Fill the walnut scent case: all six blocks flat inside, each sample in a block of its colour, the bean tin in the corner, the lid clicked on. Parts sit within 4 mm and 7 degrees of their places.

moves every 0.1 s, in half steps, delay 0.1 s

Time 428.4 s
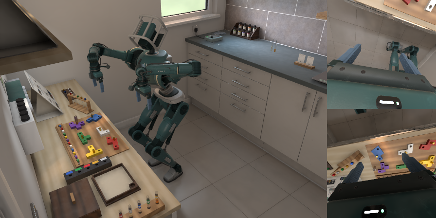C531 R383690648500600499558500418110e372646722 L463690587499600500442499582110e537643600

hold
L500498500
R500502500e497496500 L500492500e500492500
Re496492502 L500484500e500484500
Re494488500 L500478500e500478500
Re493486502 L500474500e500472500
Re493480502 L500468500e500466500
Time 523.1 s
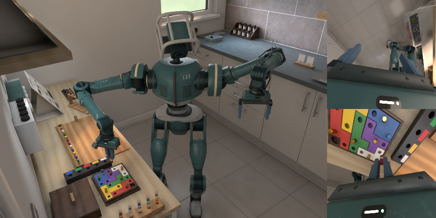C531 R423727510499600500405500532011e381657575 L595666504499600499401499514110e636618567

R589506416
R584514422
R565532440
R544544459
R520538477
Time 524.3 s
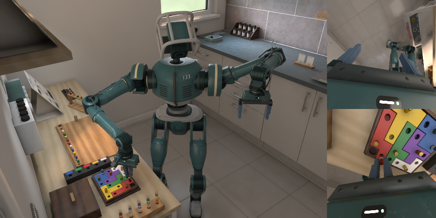C531 R446736489500600499405500532011e399664546 L595666504499600499401499514110e636618567

R500506500
R500508500
R500508500
R500508500
R500508500
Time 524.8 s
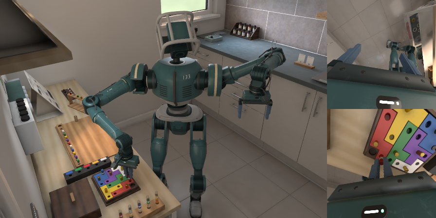C531 R446737489500600499405500532011e400665546 L595666504499600499401499514110e636618567

R500510500
R500512500
R500514500
R500510500
R499508502
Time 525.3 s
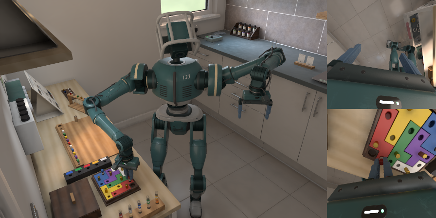C531 R447740489500600499405500531011e400666545 L595666504499600499401499514110e636618567

hold
R500502500
hold
hold
R500500500500500500510
R500500500500500500509
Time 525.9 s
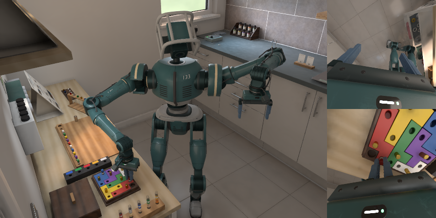C531 R446741489500600499405500532011e400667545 L595666504499600499401499514110e636618567

hold
hold
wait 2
R500494500
R500484500
R499470502
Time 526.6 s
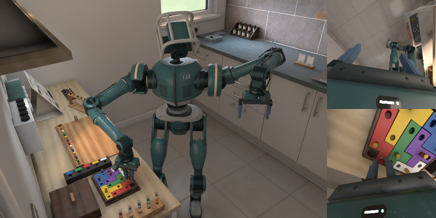C531 R447740489500600499405500531020e400666545 L595666504499600499401499514110e636618567

R493464505
R479472519
R460484537e464482538
R439494558
R420500574500500500505
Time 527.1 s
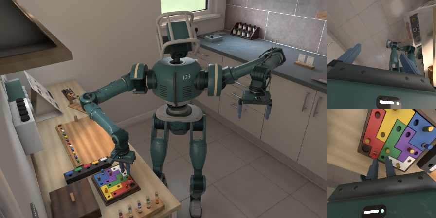C531 R442734493500600499405500532020e395662550 L595666504499600499401499514110e636618567

R411500581
R409500583
R411500581
R409500583
R409500583
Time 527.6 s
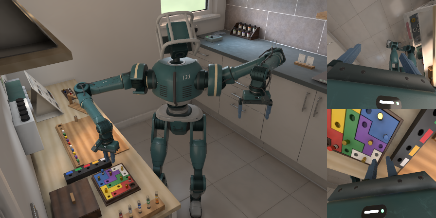C531 R416734516500600499405500531025e381659577 L595666504499600499401499514110e636618567

R409500583
R409500583
R409500583
R409500583
R409500583
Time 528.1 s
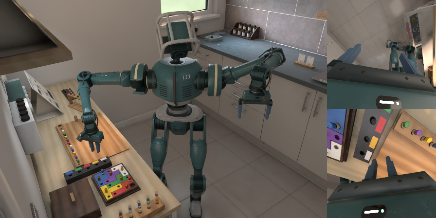C531 R394734537499600499405500531025e378655607 L595666504499600499401499514110e636618567

R409500583e519488582
R408500582e522492575
R409500580e523494562
R408500582e522494554
R409500583
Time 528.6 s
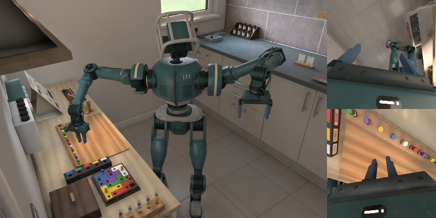C531 R367734561499600499405500531025e383651628 L595666504499600499401499514110e636618567

R409500583
R409500583
R407500583
R408500582e505508510
R411500581e502514504
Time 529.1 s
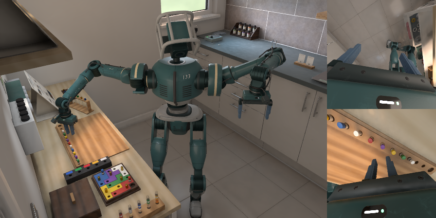C531 R345734581499600499405500532025e388650637 L595666504499600499401499514110e636618567

R421500572
R436500558
R459500536
R479502519
R492502506
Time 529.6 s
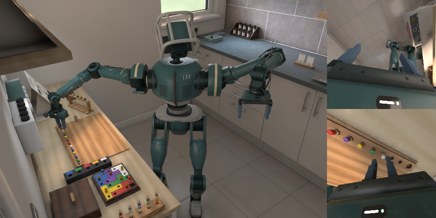C531 R326734598500600499405500531025e387652636 L595666504499600499401499514110e636618567

hold
hold
R500502500
R499508502
R497520500
R498528499
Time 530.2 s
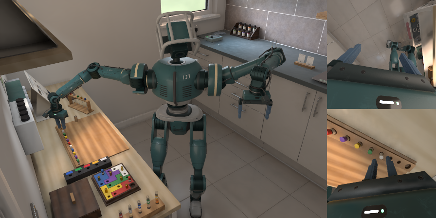C531 R325735599499600499405499531025e386653635 L595666504499600499401499514110e636618567

R500532500
R500532500
R500522500
R500512500
hold
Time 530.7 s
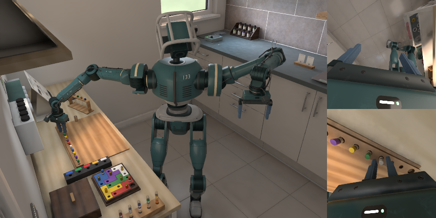C531 R325742599499600499405499531025e385654632 L595666504499600499401499514110e636618567

hold
R500500500500500500484
R500500500
hold
hold
R500500500500500500496
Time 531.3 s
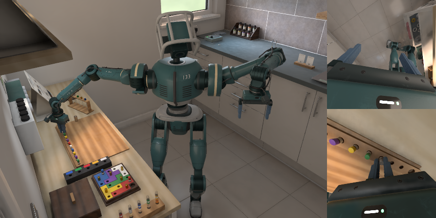C531 R325743599499600499405499531012e385654632 L595666504499600499401499514110e636618567

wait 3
R500494500
R500484500
R500464500e507496517
R503446497e509496523
R516440485
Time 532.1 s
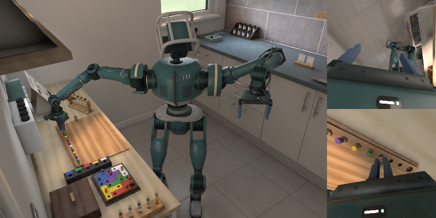C531 R325737599499600499405499531011e386654633 L595666504499600499401499514110e636618567

R533444471
R556460451
R577480432
R590494421e505492507
R593500417e497500495
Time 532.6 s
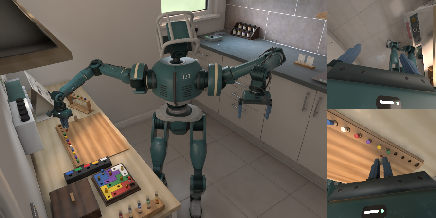C531 R336727589499600499405499531011e389649639 L595666504499600499401499514110e636618567

R593500414e490502484
R593500417e485500474
R595500418e482504466
R596500417e479508460
R595500415
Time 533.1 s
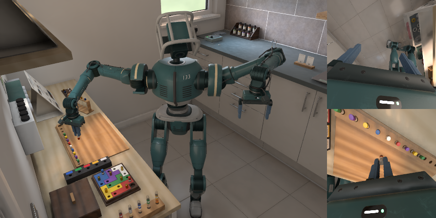C531 R364727564499600500405499531011e386649635 L595666504499600499401499514110e636618567

R593500417
R595502418
R593500417
R593500417
R593500417
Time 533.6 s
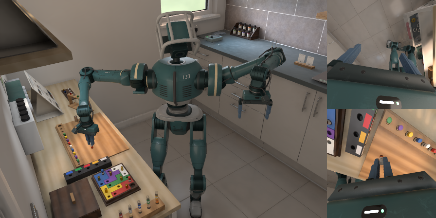C531 R389727542499600499405499531011e380652617 L595666504499600499401499514110e636618567

R593502417
R593502417
R591506420
R584516425e518518391
R565532440e519514414
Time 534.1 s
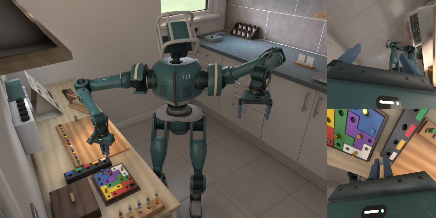C531 R415728520499600500405499532011e378658588 L595666504499600499401499514110e636618567

R545542460
R523538483
R507524492
hold
R500502500
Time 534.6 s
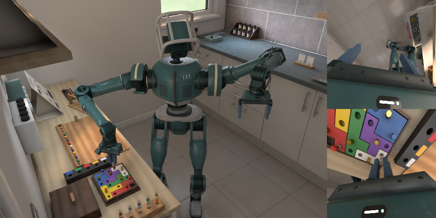C531 R423736512499600499405500532011e382662573 L595666504499600499401499514110e636618567

R499500502
hold
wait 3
R498504499
R498506499
R500508500
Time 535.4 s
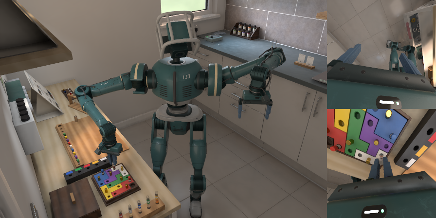C531 R423736512499600499405500532011e382662573 L595666504499600499401499514110e636618567

R500508500
R500508500
R500508500
R500510500
R500512500
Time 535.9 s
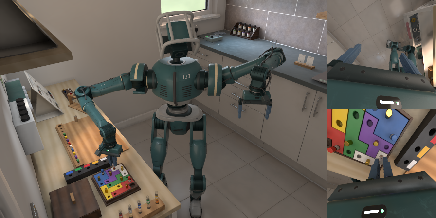C531 R423739512499600499405500531011e382663573 L595666504499600499401499514110e636618567

R500512500
R500510500
R500506500
R500504500
hold
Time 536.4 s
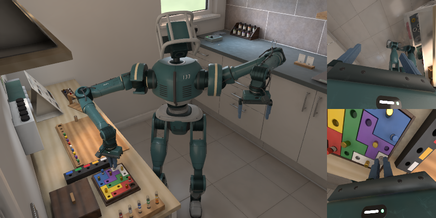C531 R423741512499600499405500532011e383664573 L595666504499600499401499514110e636618567

hold
R500502500500500500510
R500502500500500500508
hold
hold
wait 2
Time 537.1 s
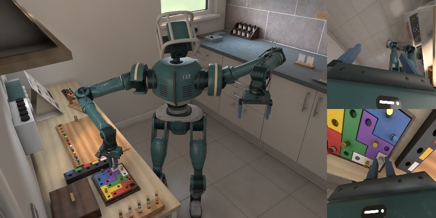C531 R423742512499600499405500532019e383664573 L595666504499600499401499514110e636618567

R500494500
R500484500
R499470502
R495462503
R480472517
R460484534500500500506
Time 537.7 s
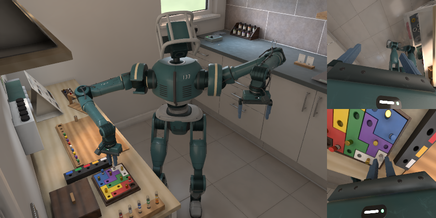C531 R422737512499600499405500531019e382662574 L595666504499600499401499514110e636618567

R437494554
R423498568
R413500576
R409500577
R408500579
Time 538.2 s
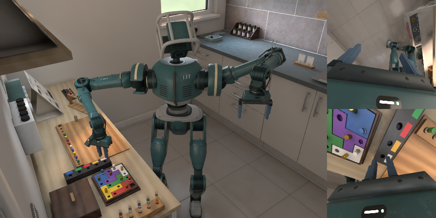C531 R405734527499600499405500532025e378658595 L595666504499600499401499514110e636618567

R406500580
R409500580e512482587
R408500579e517488578
R409500577
R408500579
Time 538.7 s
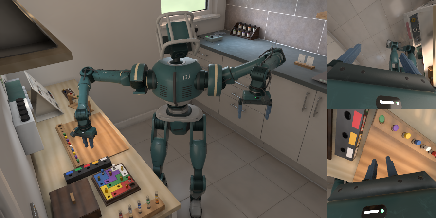C531 R380734549499600499405500531025e380652620 L595666504499600499401499514110e636619567

R406500580
R406500580
R408500579e517496536
R409500577
R409500577
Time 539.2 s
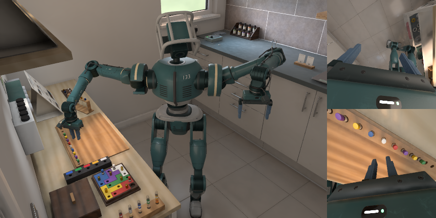C531 R355734570499600499405500532025e385648633 L595666504499600499401499514110e636618567

R409500577
R420500568
R436500556e497512497
R459502536
R478502516
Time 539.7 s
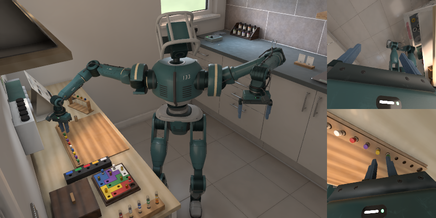C531 R333734589500600499405500532025e386649635 L595666504499600499401499514110e636618567

R492500506
hold
R500500500
hold
hold
hold
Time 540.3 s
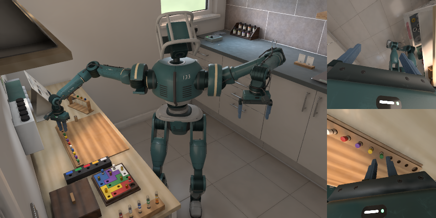C531 R330734591499600499405500531025e386650634 L595666504499600499401499514110e636618567

R500504500
R500508500
R498518499
R498528499
R498532499
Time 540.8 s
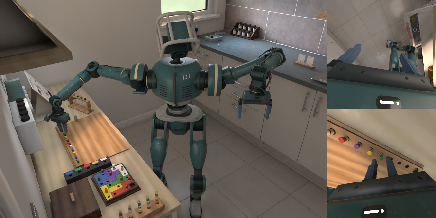C531 R330737591499600499405499531025e386650633 L595666504499600499401499514110e636618567

R500532500
R499522502
R500512500
hold
hold
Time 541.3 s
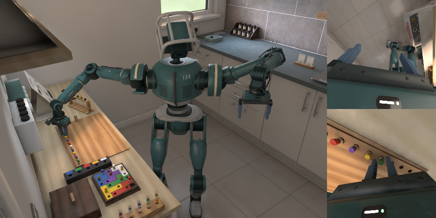C531 R330743591499600499405500531025e384652630 L595666504499600499401499514110e636618567

R502500501501500498484
hold
R500500500
hold
R500500500500500500496
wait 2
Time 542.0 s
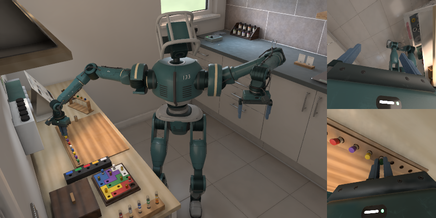C531 R330743591500600499405500531011e384652630 L595666504499600499401499514110e636618567

hold
R500494500
R500484500
R500464500
R504446495
R516438485e513490525
R533442471e515490526
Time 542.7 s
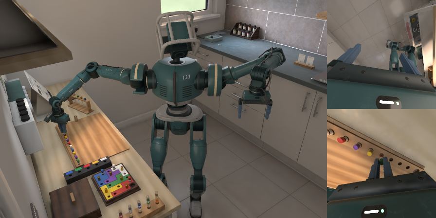C531 R330736591500600499405500531011e385650633 L595666504499600499401499514110e636618567

R560462449500500500500e510488516
R580482432e503490505
R592496421e497500495
R596498417
R598500418
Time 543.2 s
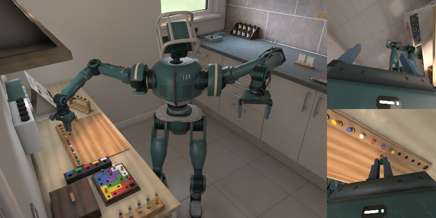C531 R347727576499600500405499531011e387648636 L595666504499600499401499514110e636618567

R598500418
R596502417
R596502417
R598500418
R598500418
